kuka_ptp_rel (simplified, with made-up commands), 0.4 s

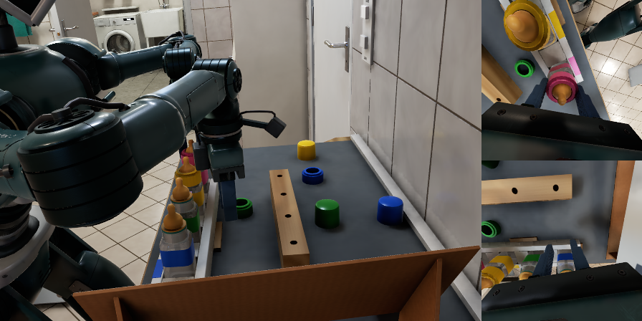R joints 101 42 -93 117 -81 90 -116, 390 -139 162, 0 0 -100, 17 -99 0, 33. L joints 91 49 -85 137 95 -94 -43, 302 153 139, 1 0 -100, -77 64 -1, 52. Torso joints 305. Base. Camera 434 -766 509, -3 92 -39, 100 -1 -8

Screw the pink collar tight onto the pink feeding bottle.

R: PTP_REL {A1 0.00, A2 -0.05, A3 -0.01, A4 -0.01, A5 0.00, A6 0.01, A7 0.03}
L: PTP_REL {A1 -0.97, A2 0.17, A3 0.67, A4 0.20, A5 -0.63, A6 -0.27, A7 -47.58}
L: GRIP(46.0)
